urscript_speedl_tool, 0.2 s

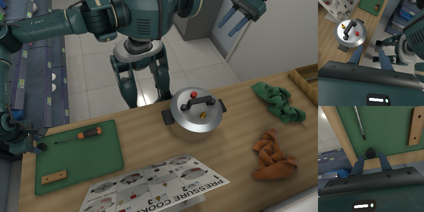R -443 676 200, 0 100 1, 32 1 -95, 42. L 282 354 566, -58 74 -34, -51 0 86, 48. Base. Camera 1552, 6 86 51, 100 -7 0

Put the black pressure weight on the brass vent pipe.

speedl(in_tool([-0.003, -0.006, 0.087, 0.00, 0.00, 0.00]), a=5) # right
rq_move(157) # right
speedl(in_tool([0.000, 0.000, 0.000, 0.00, 0.00, 0.00]), a=5) # left
rq_move(144) # left
set_base([0.000, 0.000, 0.00])
